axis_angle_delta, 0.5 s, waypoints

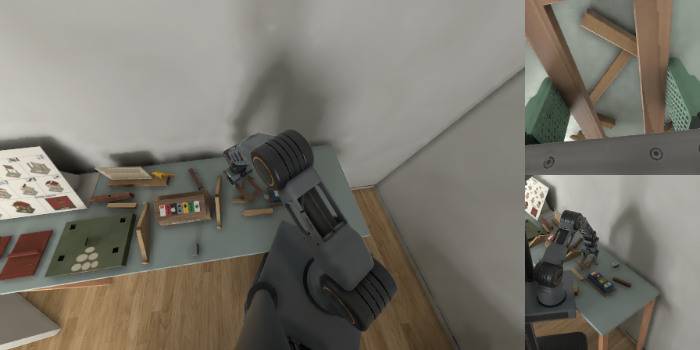R 313 439 50, -1 0 -100, 90 -45 -1, 83. Base. Head 24 61. Camera 0 193 775, 45 20 -87, 40 -92 0

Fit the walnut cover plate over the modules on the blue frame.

position: 1.1 -5.9 5.5; rotation: -0.02 0.01 1.00 16.4; gripper: 7.3
base: 0.0 0.0 0.0
